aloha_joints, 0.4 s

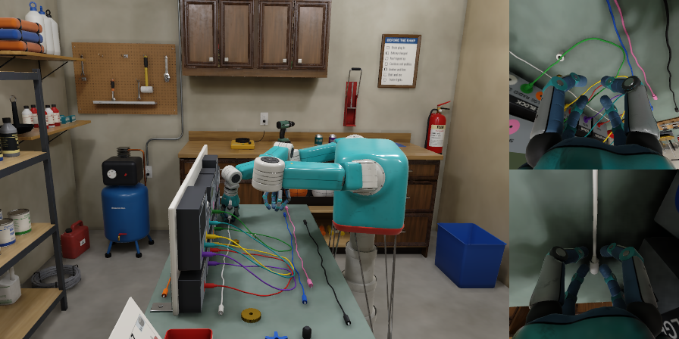R joints 86 -1 -70 28 69 -86 77, 576 -20 16, 10 -18 -98, 85 -50 18, 28, tips 0 -20 123, 21 0 123, 0 21 123, -21 0 123. L joints 85 48 -66 127 93 -103 118, 343 160 150, 8 18 -98, -92 -36 -14, 32, tips 0 22 123, 23 0 123, 0 -23 123, -23 0 123. Torso joints 446. Base. Camera 137 1499 626, 20 -95 -24, -98 -21 2
[1.488, 0.833, -1.158, 2.211, 1.620, -1.805, 2.061, 0.25, 0.000, 0.022, 0.123, 0.023, 0.000, 0.123, 0.000, -0.023, 0.123, -0.023, 0.000, 0.123, 1.495, -0.023, -1.230, 0.486, 1.209, -1.507, 1.338, 0.22, 0.000, -0.020, 0.123, 0.021, 0.000, 0.123, 0.000, 0.021, 0.123, -0.021, 0.000, 0.123, 0.446, 0.000, 0.000, 0.000]

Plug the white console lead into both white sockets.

[1.488, 0.833, -1.158, 2.211, 1.620, -1.805, 2.060, 0.25, 0.000, 0.022, 0.123, 0.023, 0.000, 0.123, 0.000, -0.023, 0.123, -0.023, 0.000, 0.123, 1.493, -0.027, -1.234, 0.485, 1.202, -1.505, 1.355, 0.10, 0.000, -0.013, 0.123, 0.013, 0.000, 0.123, 0.000, 0.013, 0.123, -0.013, 0.000, 0.123, 0.446, 0.000, 0.000, 0.000]
